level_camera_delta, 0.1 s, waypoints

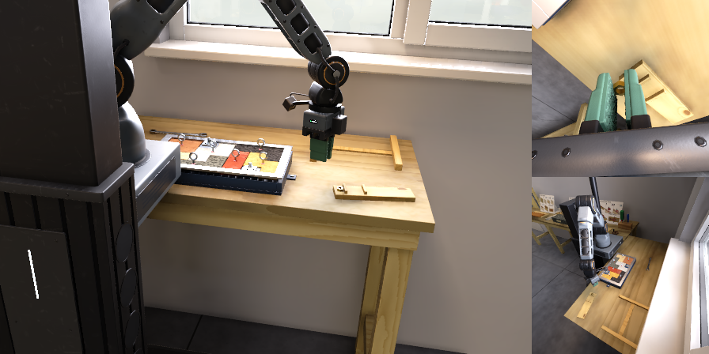R 139 403 1031, 1 100 0, 55 0 84, 12. Base. Camera 497, 2 41 91, 100 -4 0

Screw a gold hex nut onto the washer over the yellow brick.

R444501506500459500488 B500500500
